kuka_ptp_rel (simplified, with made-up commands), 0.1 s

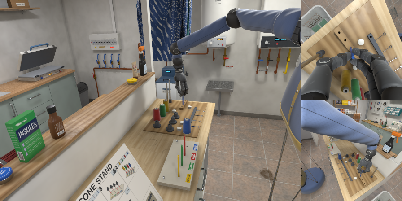R joints 102 62 -129 75 -69 13 -37, 720 -726 984, -11 0 -99, -76 65 8, 0, tips 0 -11 176, 15 9 178, -15 4 176. Torso joints 884. Base. Camera 376 784 1600, 35 -85 -39, -94 -35 -7

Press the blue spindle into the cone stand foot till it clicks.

PTP_REL {A1 0.40, A2 0.01, A3 0.11, A4 0.04, A5 -0.50, A6 0.04, A7 -0.08}
